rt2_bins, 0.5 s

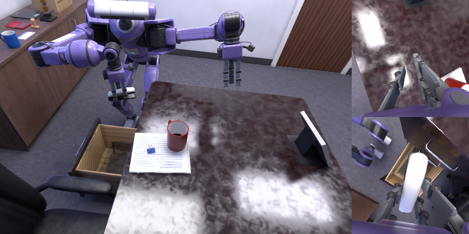R 490 28 758, -1 2 -100, 92 40 0, 31. L 526 580 946, 27 21 -94, 96 -6 26, 28. Camera 1366 374 1485, -72 -3 -69, -10 99 7

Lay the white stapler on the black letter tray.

0 145 119 37 128 129 100 215 128 128 128 128 128 128 199
